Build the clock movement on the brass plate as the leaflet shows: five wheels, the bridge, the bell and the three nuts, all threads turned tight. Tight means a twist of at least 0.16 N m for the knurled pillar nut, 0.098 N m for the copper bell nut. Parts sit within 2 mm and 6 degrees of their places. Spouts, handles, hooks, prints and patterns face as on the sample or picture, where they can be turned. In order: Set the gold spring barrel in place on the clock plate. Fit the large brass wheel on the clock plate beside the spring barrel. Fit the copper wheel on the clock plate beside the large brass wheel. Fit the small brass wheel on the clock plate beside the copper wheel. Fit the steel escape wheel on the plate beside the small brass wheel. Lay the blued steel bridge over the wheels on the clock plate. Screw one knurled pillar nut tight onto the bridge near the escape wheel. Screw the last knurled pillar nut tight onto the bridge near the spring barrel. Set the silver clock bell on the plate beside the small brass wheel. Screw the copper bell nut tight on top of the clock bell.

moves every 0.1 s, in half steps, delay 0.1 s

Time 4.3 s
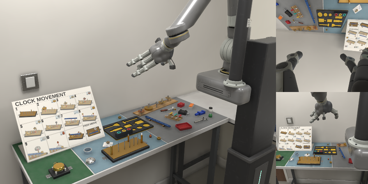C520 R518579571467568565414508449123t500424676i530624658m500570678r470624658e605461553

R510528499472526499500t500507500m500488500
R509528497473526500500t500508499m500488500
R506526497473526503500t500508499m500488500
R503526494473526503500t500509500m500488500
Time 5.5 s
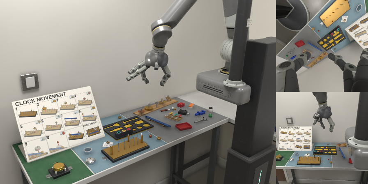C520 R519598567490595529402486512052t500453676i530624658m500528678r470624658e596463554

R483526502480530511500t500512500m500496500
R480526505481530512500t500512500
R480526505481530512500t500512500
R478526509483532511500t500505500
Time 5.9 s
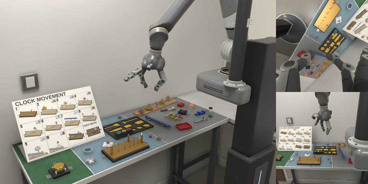C520 R515604567488598517408482536033t500466676i530624658m500522678r470624658e591464555

R476524512484532512500t500506498i500499500m500489496r500499500
R475526515485530514500t500503500i500501499m500499500r500501499
R477526516485530514500t500505499i500501499m500493498r500501499
R477526522485532514500t500514496i500500499m500483493r500500499
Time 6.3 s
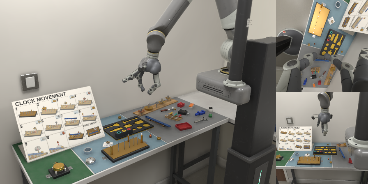C520 R510610569482598509422481559019t500473675i530621660m500516676r470621660e585466557

R475526526487532515500t500501500i500503497m500503501r500503497
R474526527488532514500t500500501i500505496m500508503r500505496
R473526530488532514500i500505496r500505496
R475526535490532515500i500505496m500507502r500505496
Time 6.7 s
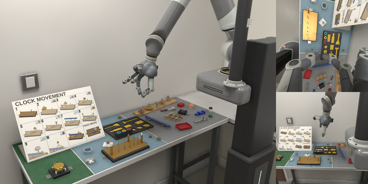C520 R505615574475597504438481576007t500480674i530619662m500510675r470619662e579468561

R479526539490532515500
R480526543492534515500
R479526547492534515500
R480526546492532515500
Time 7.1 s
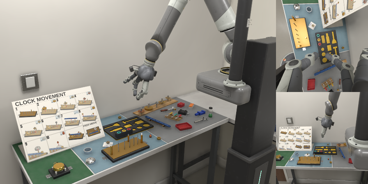C520 R499621583465594505465482592021t500477676i530623658m500521678r470623658e573472569

R484526553494532517500i500502498r500502498
R488526558495534515500
R491526561495534515500
R489526562498534515500
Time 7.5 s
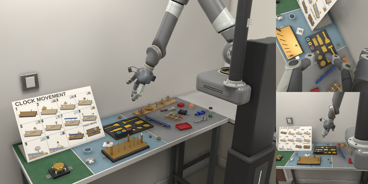C520 R495627595457590510491484598021t500477676i530623659m500521678r470623659e568477581

R493526566498534515500i500503497r500503497
R498526568498534515500
R503528571501534516500
R510528573501534516500
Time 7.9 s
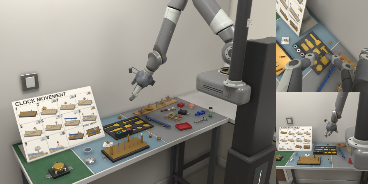C520 R493633610451585521519487597021t500477676i530623659m500521678r470623659e565483593

R513528575501534516500
R516526576502534514500
R521528576504534516500
R528528577505534514500
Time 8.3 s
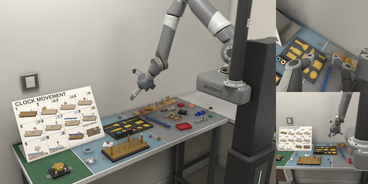C520 R495639626449579534544490589021t500477676i530622659m500521678r470622659e563491604

R534528580507534513500
R537528581507534513500
R543530578507536513500
R550530577508536512500
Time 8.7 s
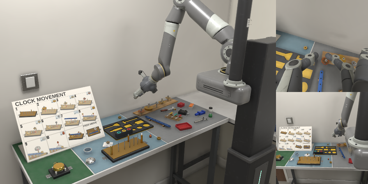C520 R502645644452572550567493574021t500477676i530622659m500521678r470622659e562500613

R555530574510534510500
R558528571510532510500
R549528561510528510500
R537532545508522506500
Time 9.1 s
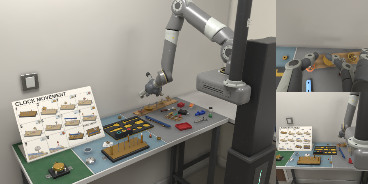C520 R514652661461565565584496554021t500477676i530622659m500521678r470622659e562510622

R523534528506514503500
R510534510
R503526503
R500514500
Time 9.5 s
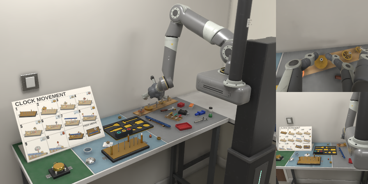C520 R520659668467561572590497544021t500477676i530622659m500521678r470622659e560519626

hold
hold
hold
R500510500
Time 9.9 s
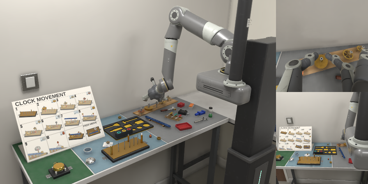C520 R520661668467561572590497544021t500477676i530622659m500521678r470622659e559521627

R500524503
R500530503
R500530503
R501526501
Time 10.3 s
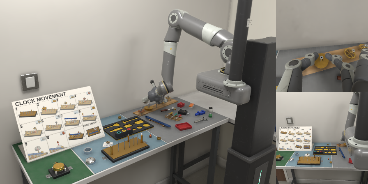C520 R520666669467561572590497544021t500477676i530622659m500521678r470622659e558525628

R500522500
R500514500
R500508500
hold
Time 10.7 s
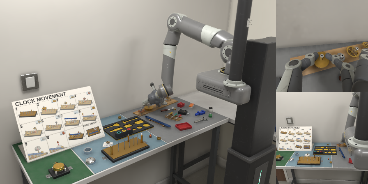C520 R520670669467561572590497544021t500477676i530622659m500521678r470622659e557530629

hold
Rt500504500i500502498m500495500r500502498
Rt500505500
Rm500494500
Rt500505500m500494500
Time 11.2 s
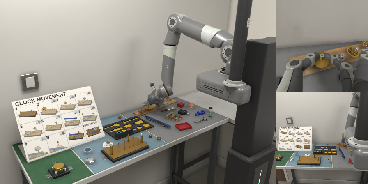C520 R520670669467561572590497544014t500480676i530622660m500517678r470622660e557530629

Rt500505500m500494500
Rt500502500m500498500
Rt500503499i500502498m500493497r500502498
Rt500507496i500499501m500486493r500499501
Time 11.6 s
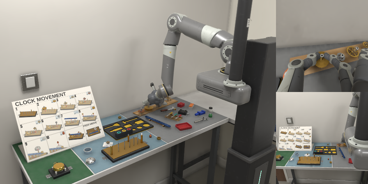C520 R520670669467561572590497544009t500482676i530621660m500515679r470621660e557530629

Rt500511495i500495504m500481491r500495504
Ri500492506m500483492r500492506
Rt500511496i500491507m500483493r500491507
Ri500492506r500492506
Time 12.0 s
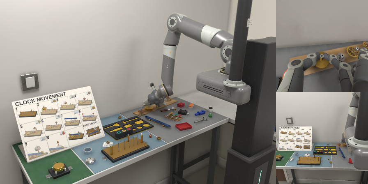C520 R520670669467561572590497544006t500483675i530616664m500513678r470616664e557530629

Ri500492505r500492505
R501496499i500496502r500496502
R501482499
R499466499i500496502r500496502
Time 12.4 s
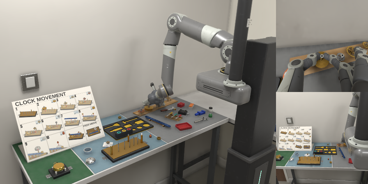C520 R520670669467561572590497544006t500483675i530607671m500513678r470607671e557530629

R495446491500498500500i500493504r500493504
R488434478500494500500
R473444454500482500500i500494503r500494503
R457462431500472500500
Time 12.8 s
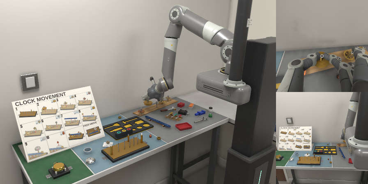C520 R518658666464561570588497548006t500483675i530601674m500513678r470601674e559520626

R449474419500468500500i500496501r500497501
R446476413500466500500i500496501r500496501
R449478411500468500500
R453480415500470500500
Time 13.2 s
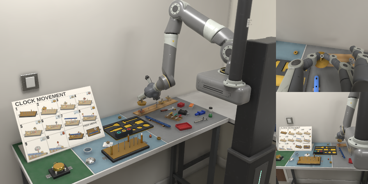C520 R506652647448562559574496568006t500483675i530596675m500513678r470596675e558513621

R462486418499470501500
R473490424499470501500
R479494419500468500500
R479498407500464500500
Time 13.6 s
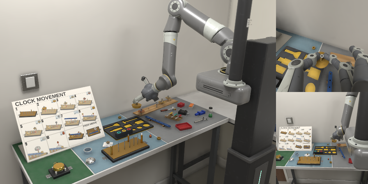C520 R498649629436562546557497582006t500483675i530595676m500513678r470595676e556510617

R479500399499464501500
R479500399499464501500
R481498397500464500500e480502475
R481498397500464500500
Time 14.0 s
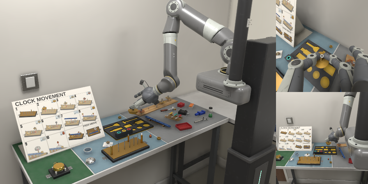C520 R494649606426561527532497595006t500483675i530595676m500513678r470595676e553511614

R478498397499464501500
R478500400499464501500
R478500400499464499500
R478498397499462499500e479498465
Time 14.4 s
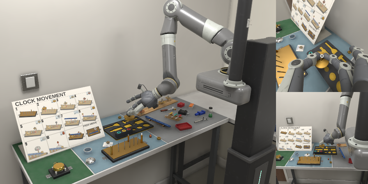C520 R489649583421561507506497600006t500483675i530595676m500513678r470595676e549512609

R478498397500462500500
R478498397500464500500
R477498399500464500500
R477498399499464499500
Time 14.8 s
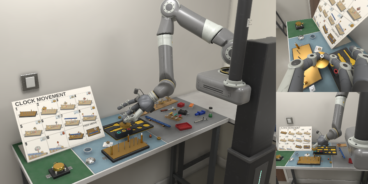C520 R484648560423561485478496597006t500483675i530595676m500513678r470595676e544512601

R478500400499464499500e483502464
R478498406499466501500e483502464
R481498422500470500500
R487500439500476500500
